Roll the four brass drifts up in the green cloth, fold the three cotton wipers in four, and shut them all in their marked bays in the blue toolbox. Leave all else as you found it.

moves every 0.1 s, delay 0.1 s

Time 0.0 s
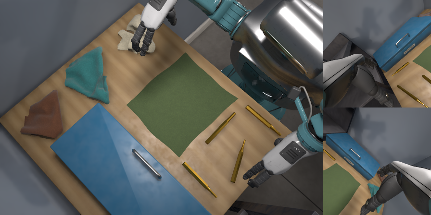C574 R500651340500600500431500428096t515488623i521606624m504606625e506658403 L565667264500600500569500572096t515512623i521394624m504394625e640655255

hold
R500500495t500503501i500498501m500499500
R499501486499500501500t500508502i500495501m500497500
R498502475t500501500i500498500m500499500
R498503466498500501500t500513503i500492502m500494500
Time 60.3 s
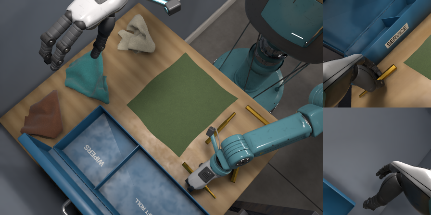C574 R465609303454574452448433447080t515499624i521594625m504595625e514612407 L531727257501600501573498568011t515467624i522441625m504441625e615665301

L501493501
L501491501
L502489503
L502488505
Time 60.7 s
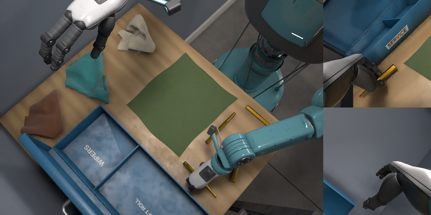C574 R465608303454574452448433447080t515499624i521594625m504595625e514612407 L532724257501600501573498568011t515467624i522441625m504441625e618665298

L502489508
L502490510
L501493507
hold
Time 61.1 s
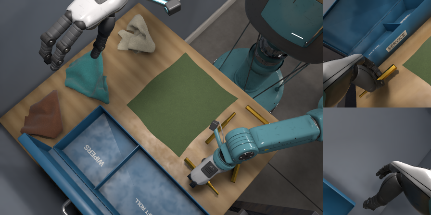C574 R465608303454574452448433447080t515499624i521594625m504595625e514612407 L533720261501600501573499568011t515467624i522441625m504441625e621665296

hold
hold
L498497508
L495494516
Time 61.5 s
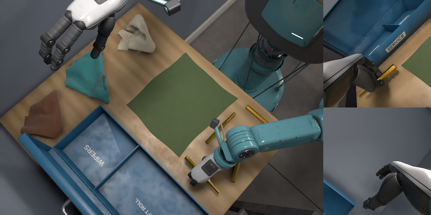C574 R465609303454574452448433447080t515499624i521594625m504595625e514612407 L533719262501600501573498568011t515467624i522441625m504441625e621665296

L492492526
L490491533
L490492537500499500500
L490493538
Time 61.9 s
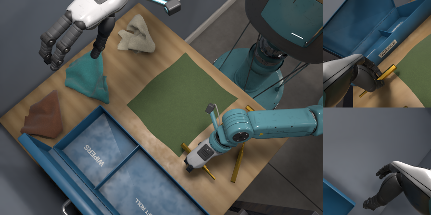C574 R465608303454574452448433447080t515499624i521594625m504595625e514612407 L529716275501600501572499569011t515467624i522441625m504441625e620666297

L490494538500499499500
L491495538e490499509
L492497539e490499509
L492498538e490501510
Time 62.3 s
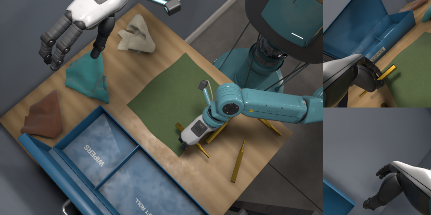C574 R465608303453574452448433447080t515499624i521594625m504595625e514612407 L525714291501600501572498570011t515467624i522441625m504441625e616667301

L493500539e489503513
L493502539e489504514
L494504539e490504515
L495506539e489501514
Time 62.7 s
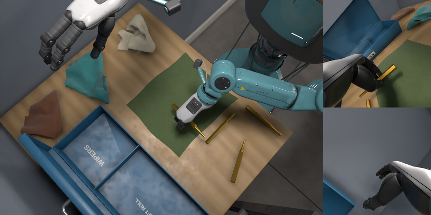C574 R465608303453574452448433447080t515499624i521594625m504595625e514612407 L522715308502600501572498570011t515467624i522441625m504441625e611668307

L495508538e488495512
L495510536e488492512
L497514530e490498513
L498516522e494505513
